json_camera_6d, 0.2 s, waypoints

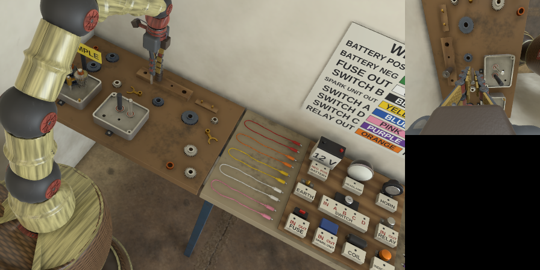R -176 -241 1324, -15 56 81, -44 70 -56, 8. Base. Camera 1169, 16 -56 -81
{"arm": {"position": [-0.176, -0.241, 1.324], "rotation": [0.884, 0.446, -0.140, -0.442, 0.699, -0.563], "gripper": 0.008}, "base": [0.000, 0.000, 0.000]}

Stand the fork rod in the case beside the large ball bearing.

{"arm": {"position": [-0.209, -0.223, 1.281], "rotation": [0.883, 0.449, -0.137, -0.440, 0.692, -0.573], "gripper": 0.000}, "base": [0.000, 0.000, 0.000]}
